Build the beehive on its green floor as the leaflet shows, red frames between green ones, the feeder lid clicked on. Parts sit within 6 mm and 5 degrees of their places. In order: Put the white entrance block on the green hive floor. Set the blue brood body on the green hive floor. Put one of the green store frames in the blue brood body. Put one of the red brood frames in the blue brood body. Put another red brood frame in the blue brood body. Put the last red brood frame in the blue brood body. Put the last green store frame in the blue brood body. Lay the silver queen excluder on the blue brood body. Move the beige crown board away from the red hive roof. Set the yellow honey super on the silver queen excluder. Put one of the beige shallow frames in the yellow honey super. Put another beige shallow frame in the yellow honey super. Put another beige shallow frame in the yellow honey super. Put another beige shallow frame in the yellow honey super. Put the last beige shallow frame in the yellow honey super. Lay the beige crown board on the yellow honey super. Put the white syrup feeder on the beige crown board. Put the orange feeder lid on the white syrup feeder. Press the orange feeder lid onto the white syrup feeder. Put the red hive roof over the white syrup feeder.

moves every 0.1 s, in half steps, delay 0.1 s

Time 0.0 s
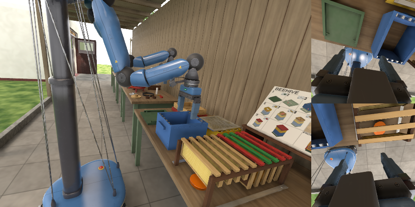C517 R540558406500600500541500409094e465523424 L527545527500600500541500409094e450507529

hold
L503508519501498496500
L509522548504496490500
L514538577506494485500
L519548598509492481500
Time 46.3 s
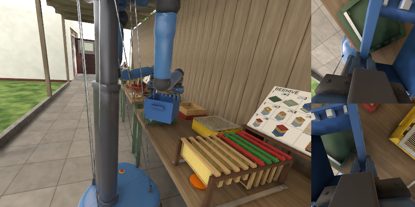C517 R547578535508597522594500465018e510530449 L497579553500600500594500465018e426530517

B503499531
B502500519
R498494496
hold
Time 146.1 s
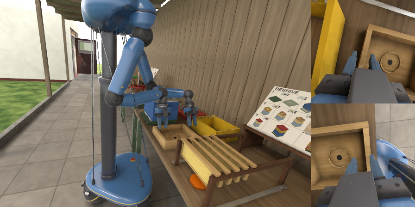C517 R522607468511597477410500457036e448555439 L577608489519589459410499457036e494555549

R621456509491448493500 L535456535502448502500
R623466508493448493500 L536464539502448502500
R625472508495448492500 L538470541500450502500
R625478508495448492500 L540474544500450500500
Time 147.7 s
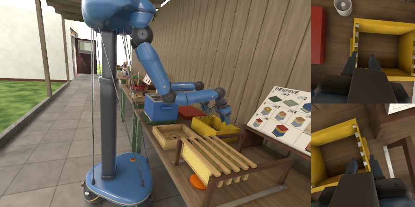C517 R631594477544589513529500404036e526550462 L613594531544589513528500404036e511546548

R529504505 L510502517
R506502503500498498500 L502498504
L498498498500500500500
R496500502
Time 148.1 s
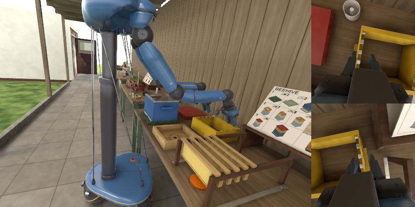C517 R640595477544588517537500407036e534544462 L617595536543588517537500407036e515543549

hold
R500506500500500500508 L500506500500500500508
R500526502 L500528500
R500546502500500502500 L500548500
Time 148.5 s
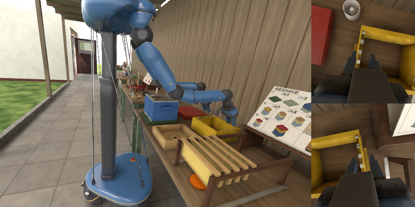C517 R639596477544588517537500407038e534545462 L617596536543588518537500407036e515543548

R498556500 L500554500
R500554500 L500554500
R500546500 L498544500
R498532500 L496538502500500500500
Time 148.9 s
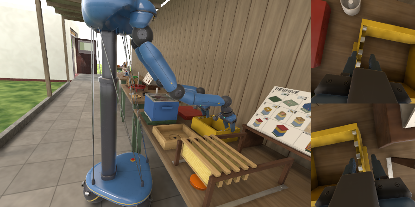C517 R639608478543588517537500407044e535543462 L617606535544588518537500407044e516542548

R500520502 L494540503
hold
R508506501
hold
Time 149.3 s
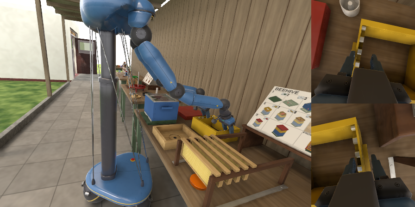C517 R638611478544588517537500407044e536543462 L617606535545587519537501407044e516542547

L494540505
hold
hold
hold
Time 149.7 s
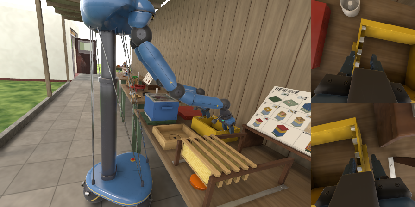C517 R638611478544588517537500407044e536543462 L617606535545587520537502407044e517542547

hold
R506506501
R508508501
R510508501
R510506501
hold
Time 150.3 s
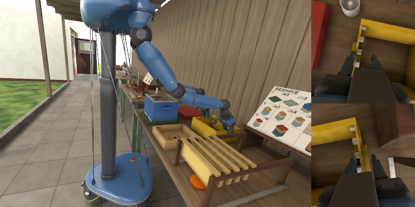C517 R639611478544588517537500407044e536542462 L617606535545587520537502407044e517542547

hold
R504472502 L494506505
R504438502 L494472505
R504426502 L500442504
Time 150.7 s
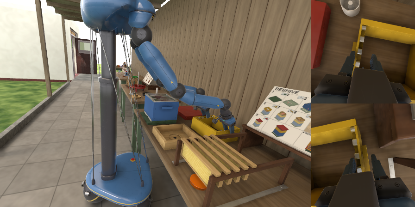C517 R639609478544588517537500407044e536543462 L616606535544588519537502407043e516542548

R498434500 L500432502
R496460498 L496458500
R498488498
R502500500 L500500500
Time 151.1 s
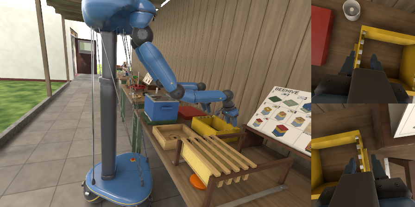C517 R640595478543588517537500407044e535544462 L617595536544588518537500407044e515544549

hold
hold
hold
R496498500
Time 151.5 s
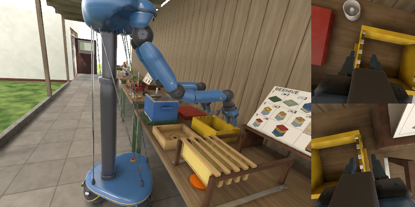C517 R640596478543589517537500407044e535544462 L617595536543588518537500407044e514544549

R494496501
R494496501
hold
hold
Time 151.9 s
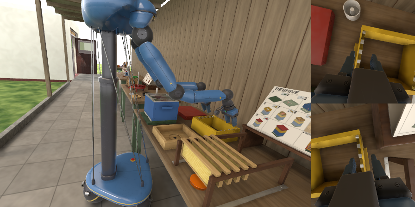C517 R639595478543588517537500407044e534544462 L616595536543588518537500407044e514544549

R500524498 L500524500
R500546498 L500550498
R500556498 L500560498
R500556500 L500556498
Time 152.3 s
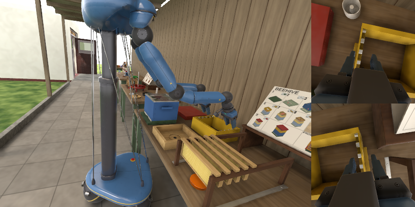C517 R639602478543588517537500407044e534544462 L617602536543588518537500407044e515543548

R500548500 L498548500
R500534500 L500534500
R498518500 L500516500
hold
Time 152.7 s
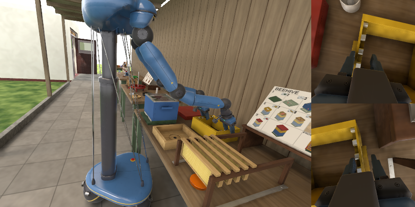C517 R639611478543589517537500407044e536543462 L617611536543588518537500407044e517542548

L498500500
hold
R500500500500500500460 L500500500498502500460
R500500500500500498460 L500500500500502500460
R500498500500500498460 L500500500500500500460
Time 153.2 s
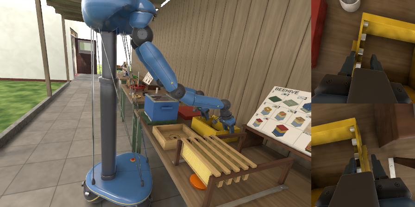C517 R639611478544588517537500407044e535543462 L617612536544588517536500407044e516542548

hold
R500498496500500500469 L498498500500500500463
R502500496
hold
